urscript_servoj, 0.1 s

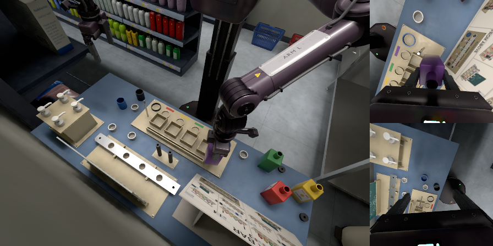R joints 129 54 -137 107 -70 16 -154, 467 -312 299, 0 0 -100, -93 -36 0, 110. L joints 95 37 -125 80 -59 8 68, 539 260 146, 0 0 -100, 92 39 0, 56. Torso joints 895. Base. Camera 825 272 719, -48 -25 -84, -53 85 4
servoj([2.2460, 0.9447, -2.3912, 1.8652, -1.2212, 0.2863, -2.6935]) # right
rq_move(0) # right
servoj([1.6518, 0.6473, -2.1735, 1.3967, -1.0306, 0.1473, 1.1782]) # left
rq_move(126) # left
set_torso([0.895])
set_base([0.000, 0.000, 0.0000])

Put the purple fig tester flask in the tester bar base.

servoj([2.2594, 0.9475, -2.3882, 1.8703, -1.2326, 0.2930, -2.6933]) # right
servoj([1.7436, 0.6653, -2.2201, 1.5976, -1.0242, 0.1138, 1.0653]) # left
rq_move(149) # left
set_torso([0.890])
set_base([0.000, 0.000, -0.0003])
